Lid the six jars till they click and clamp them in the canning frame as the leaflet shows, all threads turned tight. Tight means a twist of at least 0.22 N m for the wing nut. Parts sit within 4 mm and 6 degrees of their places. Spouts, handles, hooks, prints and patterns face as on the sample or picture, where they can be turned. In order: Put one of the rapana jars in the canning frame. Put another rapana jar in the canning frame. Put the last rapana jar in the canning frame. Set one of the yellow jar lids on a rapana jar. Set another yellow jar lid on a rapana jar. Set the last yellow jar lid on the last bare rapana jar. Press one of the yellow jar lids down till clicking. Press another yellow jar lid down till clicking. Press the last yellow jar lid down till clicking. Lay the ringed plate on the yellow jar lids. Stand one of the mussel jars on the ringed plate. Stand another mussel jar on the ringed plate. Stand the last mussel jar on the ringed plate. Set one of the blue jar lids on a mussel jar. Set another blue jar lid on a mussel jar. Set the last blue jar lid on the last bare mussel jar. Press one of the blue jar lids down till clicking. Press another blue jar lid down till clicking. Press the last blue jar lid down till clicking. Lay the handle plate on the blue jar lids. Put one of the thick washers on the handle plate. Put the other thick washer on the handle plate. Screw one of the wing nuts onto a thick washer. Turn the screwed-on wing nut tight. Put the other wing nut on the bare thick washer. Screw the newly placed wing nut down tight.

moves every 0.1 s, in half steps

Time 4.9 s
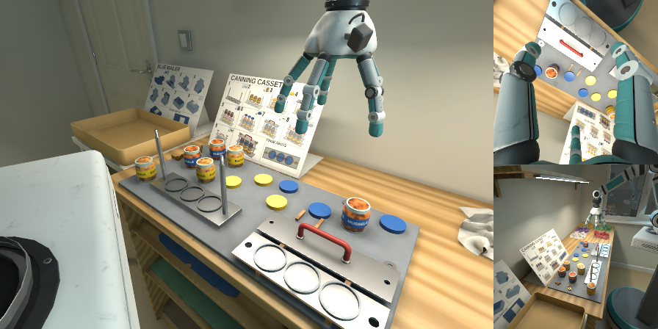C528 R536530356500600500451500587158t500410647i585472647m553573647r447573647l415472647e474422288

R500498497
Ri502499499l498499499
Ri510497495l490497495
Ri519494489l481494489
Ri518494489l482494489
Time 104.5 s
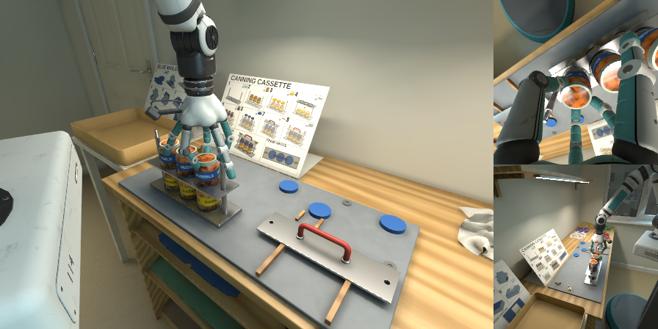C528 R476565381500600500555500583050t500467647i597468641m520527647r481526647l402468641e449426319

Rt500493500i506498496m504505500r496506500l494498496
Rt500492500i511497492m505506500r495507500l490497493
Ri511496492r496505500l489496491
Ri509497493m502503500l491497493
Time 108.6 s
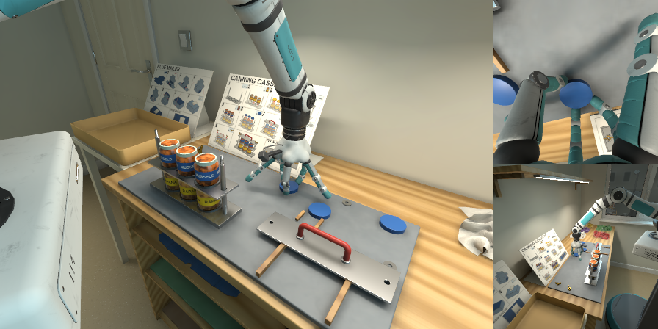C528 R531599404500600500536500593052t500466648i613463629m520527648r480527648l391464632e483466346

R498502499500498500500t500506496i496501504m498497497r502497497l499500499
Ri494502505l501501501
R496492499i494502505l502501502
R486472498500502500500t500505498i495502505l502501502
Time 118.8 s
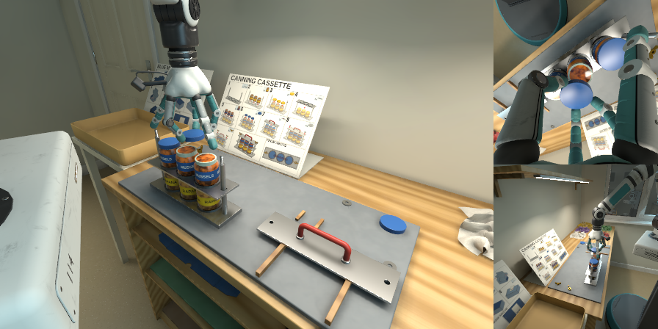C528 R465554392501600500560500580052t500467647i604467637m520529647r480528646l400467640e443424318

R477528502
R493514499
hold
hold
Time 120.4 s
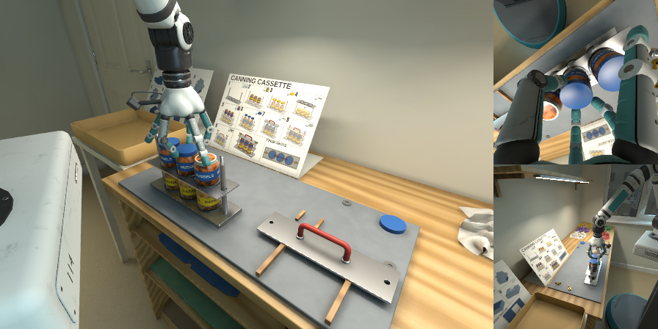C528 R462563392500600500559500581055t500465647i604467637m521530647r480529647l399467639e444427324

Rt500499500m501501500r499501500l501500501
Rt500497500m502502500r498503500
Rt500494500i503499498m503504500r496505500l496499497
Ri506498495r497504500l491497493
Ri505498496
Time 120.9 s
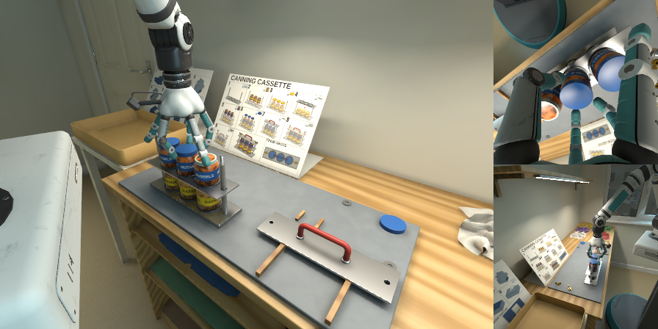C528 R462563392500600500559500581066t500459647i607466635m524533647r476533647l396466637e444427324

Ri506498494l495499496
Ri504498496l496499496
R500494497l495499495
R512480495i502499498
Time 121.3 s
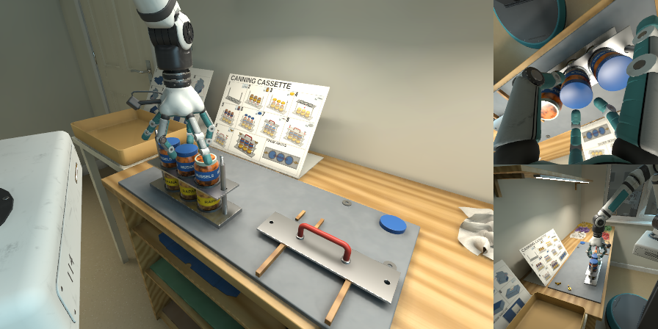C528 R462563392500600500559500581067t500459647i612464630m524534647r476534647l390464632e444427324

R530464489
R565460482i501500499l498499498
R599464474
R618474469
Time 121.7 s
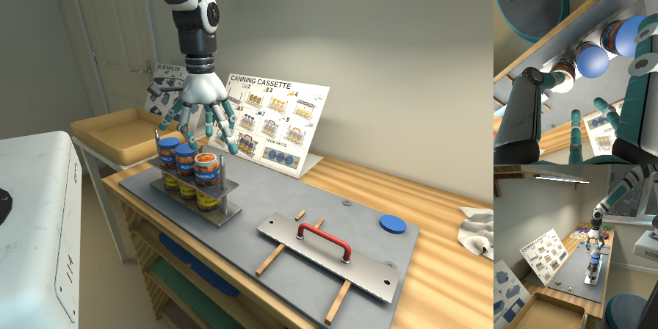C528 R479555388499600500559500581067t500459647i613464629m524534647r476534647l388464629e447425318

R624484469
R624504469
R621526469
R618540469
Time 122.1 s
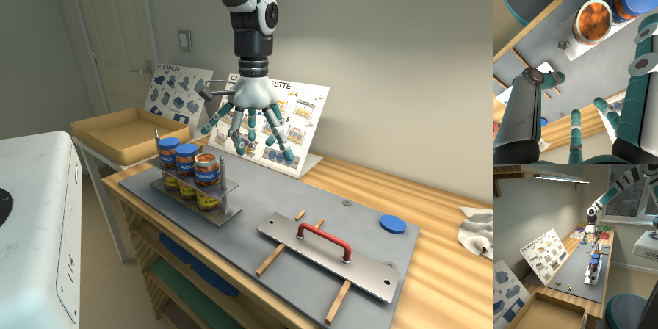C528 R506557382499600500559501581067t500459647i613464629m524534647r476534647l388463629e458428319

R618546469
R615548470
R615548470
R617548471500498497500
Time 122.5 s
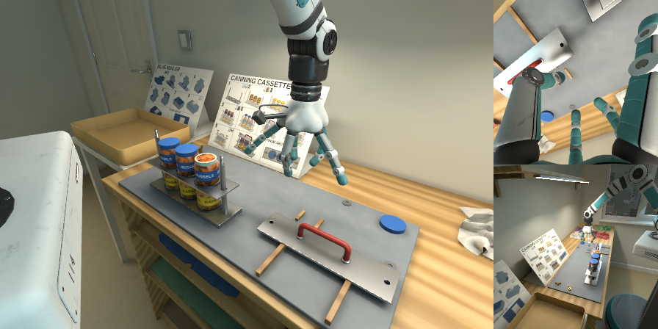C528 R532568376499600500559501581067t500459647i613464629m524534647r476534647l388463629e474437323

R617548471
R615548470
R615546470501500498500
R617546471
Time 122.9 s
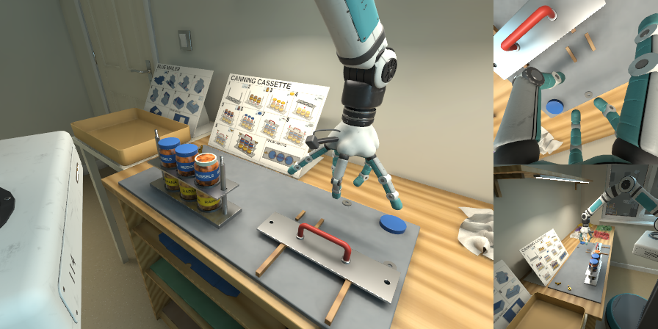C528 R558579370499600500558501581067t500459647i613464629m524534647r476534647l388463629e490451324

R617546471
R613546473
R604542473
R579532478
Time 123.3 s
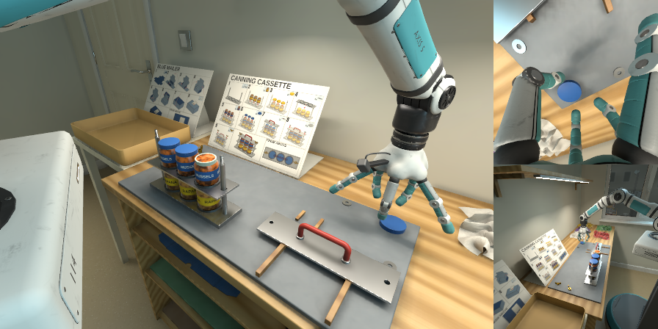C528 R582588364499600500558501581067t500459647i613464629m524534647r476534647l388463629e504470323

R551520486
R524508494
R504502498
hold
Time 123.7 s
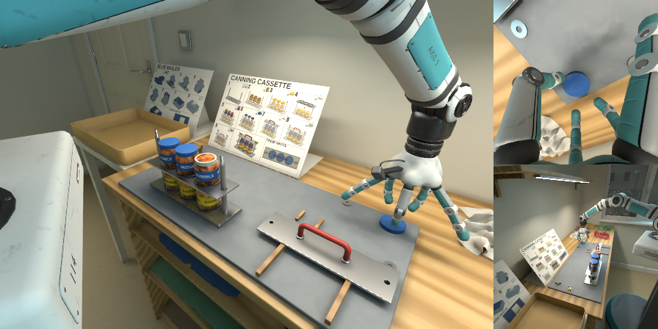C528 R587590363499600500558500581067t500459647i613464629m524534647r476534647l388463629e508477322

hold
hold
hold
R498516499
R498534499
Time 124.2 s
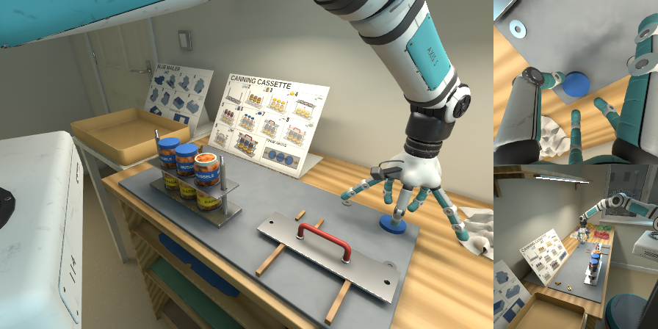C528 R586592363500600500558500581067t500459647i613464629m524534647r476534647l388463629e508478323

R498540499
R498532499
R497518497
hold
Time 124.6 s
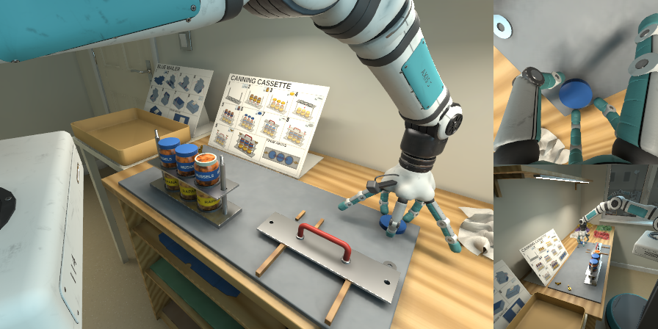C528 R586599364500600500558500581067t500459647i613464629m524534647r476534647l388463629e509483323

hold
Rt500504500m498496500r502497500
Rt500508500m496494500r504494500
Rt500511500m494491500r506492500
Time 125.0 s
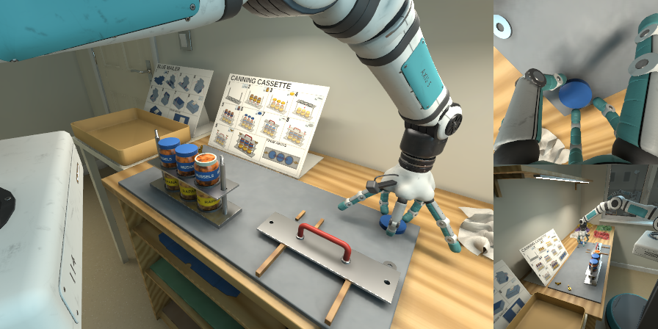C528 R586599364500600500558500581059t500464647i613464629m523532647r478530647l388463629e509482323

Rt500511500m493489500r507491500
Rt500509499m492489499r505493500
Rt500504498m499498498r501498499
Rt500506496i496501504m497496497r502496497l503501503
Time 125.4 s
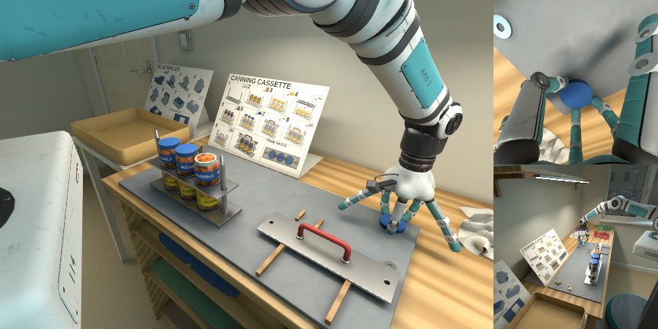C528 R586599364500600501558500581052t500467648i613464629m521529648r480528648l388463629e509482323

Ri494502505l504501504
R493492499t500506498i494502505l506502505
R484474500i494502505l506502505
R462454504i494502505l506502505
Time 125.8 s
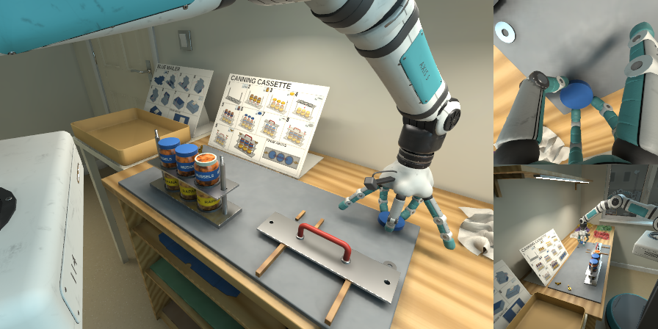C528 R584596364500600500558500581052t500468647i606466635m521529647r480528647l394465635e508480323

R431444510i494502505l506502505
R407442513500498500500l506502504
R395444515
R392448516i500500499l503501502
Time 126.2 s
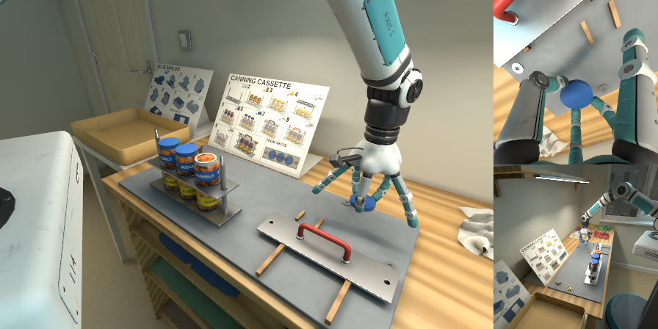C528 R564584367500600500558499582052t500468647i601467639m521529647r480528647l400468639e498460324

R391450517l502501502
R391450517499498502500i500500499
R392448516i497501502l502501501
R390448514l500500499
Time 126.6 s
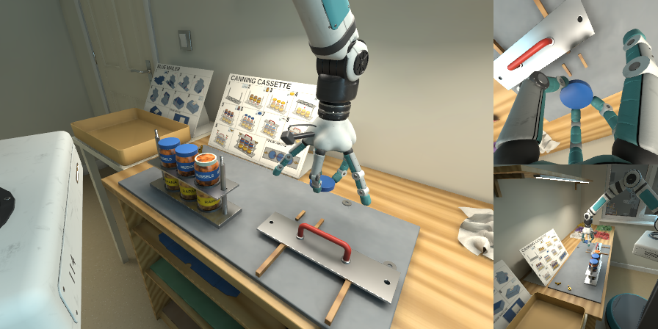C528 R540573371501600500557500582052t500468647i599468639m521529647r480528647l402468641e483443323

R390448514
R392448516502498501500l500500499
R394450517
R392450516
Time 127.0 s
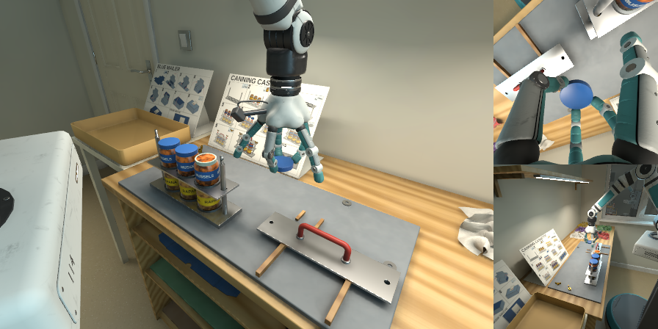C528 R516562375501600500556499583052t500468647i598468641m521529647r480528647l403469640e467431320

R391448517
R391450517499498502500
R389454516
R392472516
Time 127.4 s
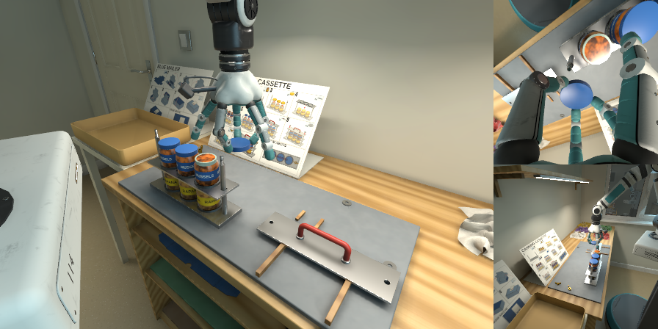C528 R492552379501600500556500583052t500468647i597468641m521529647r480528647l403469640e452424313

R398500515
R417520514500498503500
R447528507
R475522502
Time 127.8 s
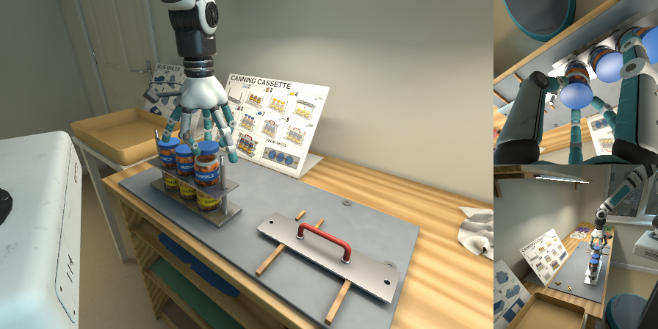C528 R476557381500600499555500584052t500468647i597468641m521529647r480528647l403469640e446423314

R490510499
hold
hold
hold
R500510494
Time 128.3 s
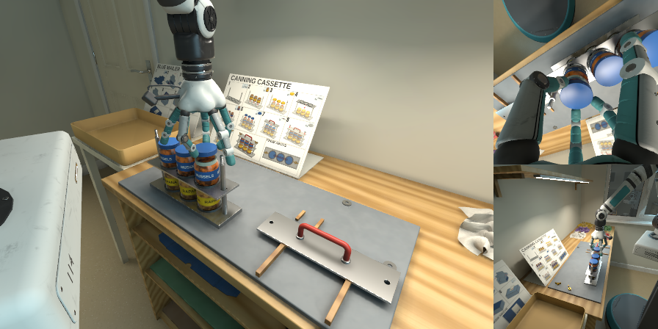C528 R476557381500600500555500584052t500468647i597468641m521529647r480528647l403469640e446423315

R498522493
R498524493
R498520496
R500512497
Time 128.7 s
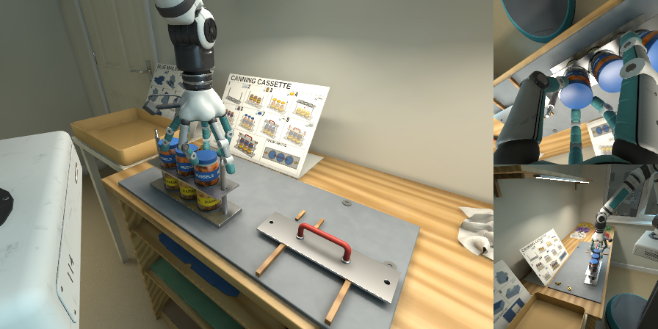C528 R475563381500600500555500584052t500468647i597468641m521529647r480528647l403469640e448425318

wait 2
Rt500504498m497498499r502497499l500500501
Rt500501500m499499500r501499500l500500501
Rt500499500m501500500r500501500l501500500
Rm501500500l501500500
Rt500499500m501501500r499501500
Rr499501500
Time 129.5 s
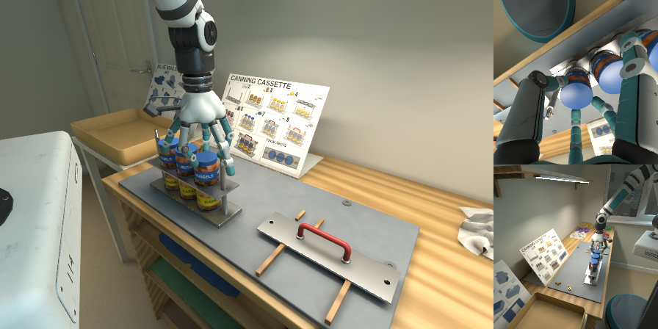C528 R475563381500600500555500584056t500466647i597468641m522530647r479530647l403469641e448425318

Rt500497500m502503500r498503500
Rt500492500i505498497m503505500r496505500l494498497
Ri510497493l491497494
Rt500495499i511496491m501502499r498502500l490497493
Rt500499499i510497492l491497493
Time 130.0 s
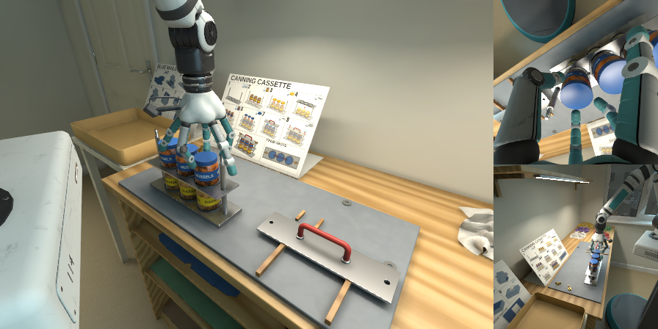C528 R475563381500600500555500584068t500458647i605466636m524534647r475534647l396466636e448425318

Ri507498494l493498495
R500496497l495498496
R500482497l497499497
R500466497
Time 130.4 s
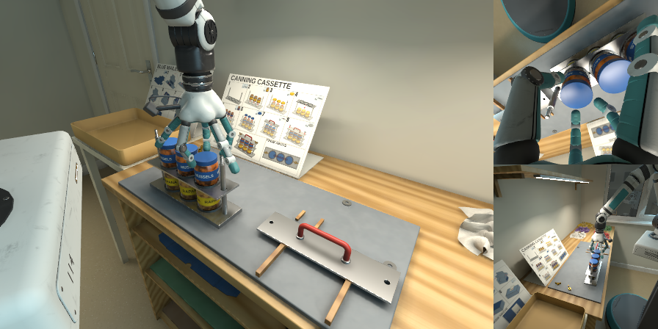C528 R475562381500600500555500584067t500459646i612464630m524534646r475534647l389464631e447424317

R500460497l497499497
R500466497l496499496
R498480499l496499496
hold
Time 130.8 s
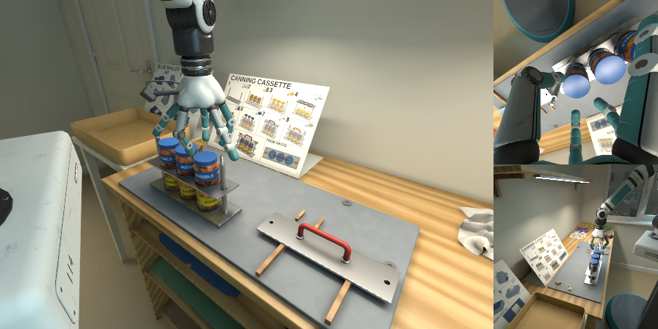C528 R475555381500600500555500584067t500459646i612464630m524534646r475534647l389464631e446423313

R500498497l497499497
hold
hold
hold
R500498497501502498500t500503500m499498500r502497500l498499498
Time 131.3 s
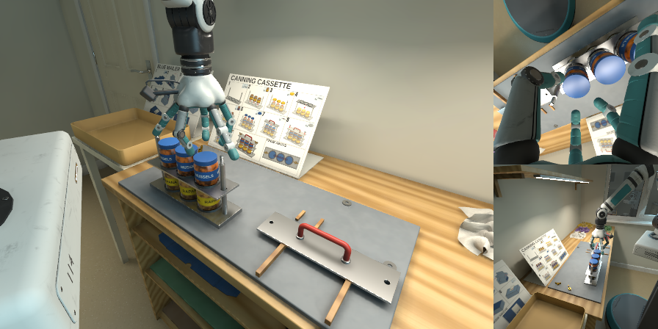C528 R475555381500600500555500584067t500459646i612464630m524534646r475534647l389464631e446422313

Rt500507500m497495500r504494500
R500500500500502500500t500510500m495492500r506492500
R500502500t500511500m493491500r507491500
R501504498500502500500t500511500m493491500r507490500l499500499
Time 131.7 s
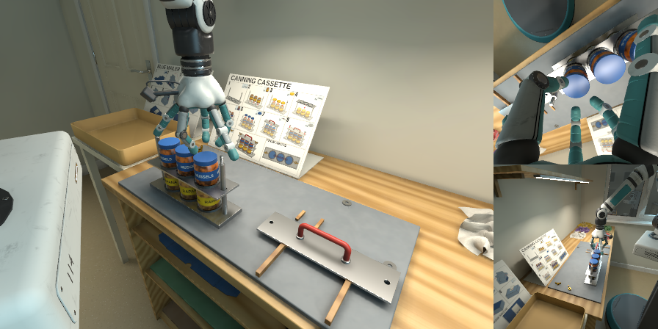C528 R476556381500600500556500583046t500470647i612464630m519526646r482525647l388463630e446423313

R501504498t500511500m493491500r507490500
R501504498502502501500t500511500m493490500r507490500
R500504497t500506500m493490500r504495499
R500504497t500505500m497496500r504495499
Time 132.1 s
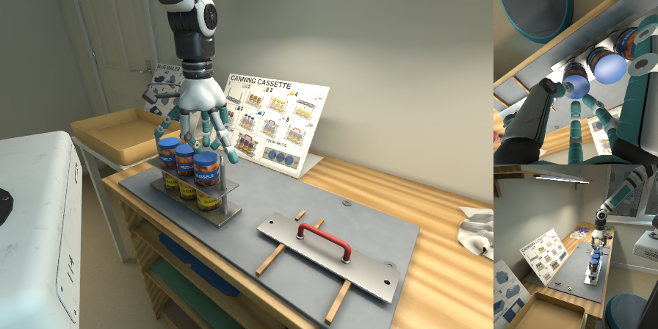C528 R476557381500600500557500582022t500481647i612464630m511515647r488516647l389464631e446423314

Rt500504500m497496500r503496500
R500500497t500508496i499500501m496495496r505493496l499500499
R500502497t500501500i501500499m499498500r501499500l498499498
R500508497r500500501
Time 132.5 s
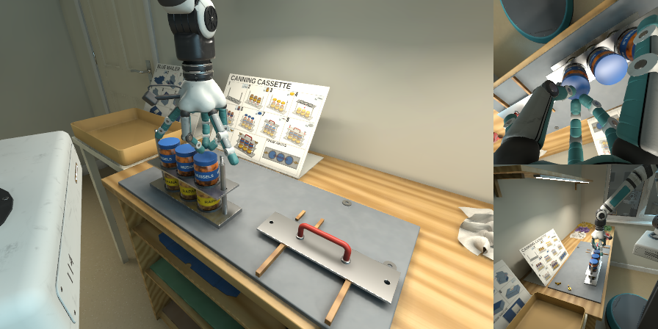C528 R476558381500600500557500582012t500486645i612464630m508512646r492511645l389464631e446423314

R500514497t500498502r499502502
R500518497l499500499
R500520497
R500520497
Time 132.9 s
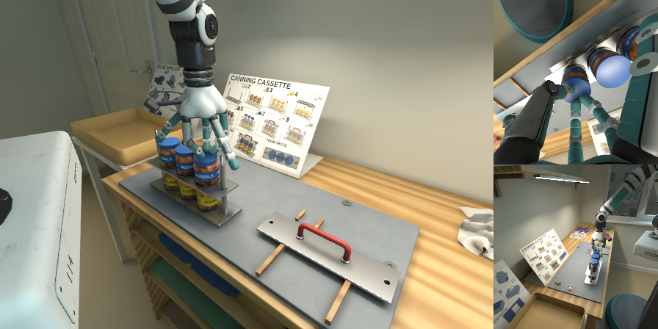C528 R476561381500600501557499582015t500485647i613464629m509512647r491513647l389464631e447424317

R498528496l498499498
R498534496
R498540496l498499498
hold
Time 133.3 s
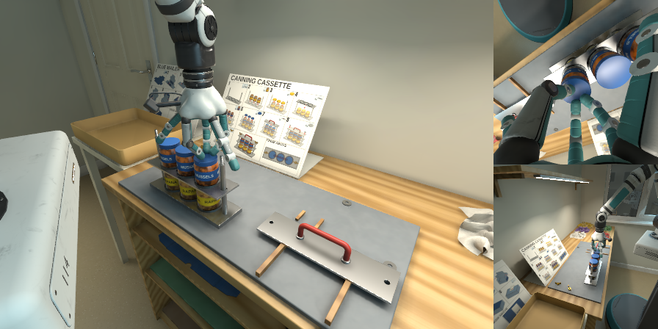C528 R476561381500600501557499582015t500485646i613464629m509513646r491513646l387463629e448424317

R498540496r500499500
Rt500504498i497500503m497496498r503496498l502501502
Rt500509495i495501504m494492495r505492495l505502504
R498536496t500511494i494502505m493491494r507491494l506502505
R501516498t500507498i497501502m497495498r503495498l503501502
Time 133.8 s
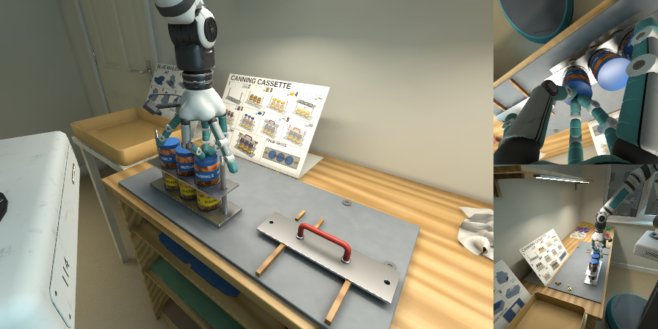C528 R476562381500600501557499582002t500491641i609465633m506507642r493507642l392465633e448425318

R494490500t500496503i502499498m502504503r499504503l498499498
R472476518500506500500t500490505i505498496m504508505r497508505l495498496
R448470540500510500500
R437488549500510500500r498505502
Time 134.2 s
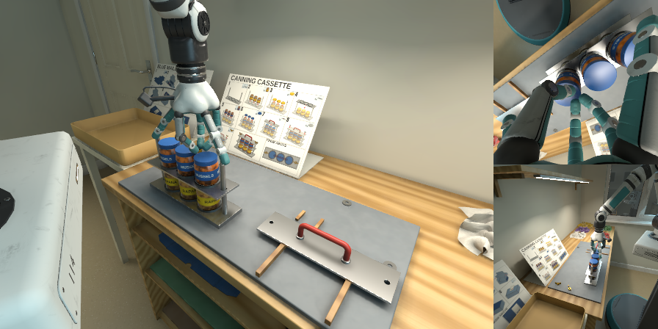C528 R470558386500600500560500580014t500485645i612463630m509512646r491512646l388463630e445424317

R444508544500508500500t500498501
R468522525
R489526507502502501500
R500526497
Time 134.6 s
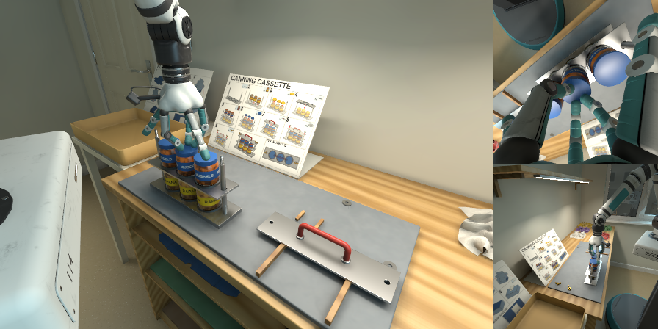C528 R462561393500600500563500577017t500483646i613463629m509513646r490514646l387463629e443426323

R501534496m501501501
R500534497t500499501m501502501
Rt500499501m500501501
Rt500504498i499501501m497496498r503496498l501501501
